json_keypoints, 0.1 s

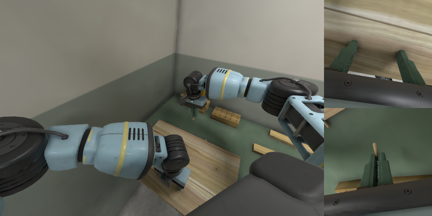R 548 -404 78, -14 -16 -98, 91 37 -19, 4. L 327 -134 28, 0 0 -100, -84 -54 0, 70. Base. Head -25 40. Camera 189 -34 531, 69 -32 -64, -42 -91 0
{"right": {"points": [564.2, -384.5, 194.9, 536.5, -408.1, 79.9, 558.5, -399.3, 75.3]}, "left": {"points": [327.4, -133.6, 148.0, 289.8, -158.0, 28.0, 365.0, -109.2, 28.0]}, "base": [0.0, 0.0, 0.000], "head": [-0.434, 0.701]}

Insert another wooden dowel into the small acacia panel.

{"right": {"points": [571.7, -380.8, 193.9, 544.7, -387.0, 76.7, 562.6, -378.4, 73.9]}, "left": {"points": [328.9, -134.7, 133.1, 290.7, -158.4, 13.1, 366.2, -109.4, 13.1]}}
